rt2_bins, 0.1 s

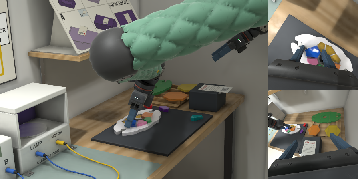R 496 -381 188, 77 23 -59, 21 -97 -11, 110. L 717 -18 34, 37 6 -93, 16 -99 0, 59. Camera 175 1313 578, 35 -89 -29, -93 -35 -4

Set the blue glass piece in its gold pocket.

0 128 128 128 128 128 128 0 128 128 131 128 128 128 119
